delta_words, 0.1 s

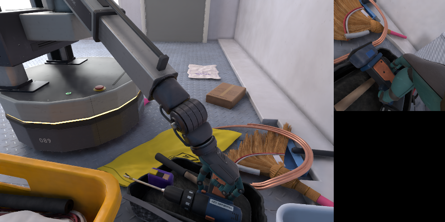R 130 456 353, -14 98 -13, 95 10 -29, 64, tips 15 7 123, 24 86 123, 6 85 123, -8 30 74, -17 31 65. Camera 559, -1 50 86, 100 1 0

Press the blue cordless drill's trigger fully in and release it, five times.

R left 1 close 16t502521498i499484500m500490498r500499496l501499496
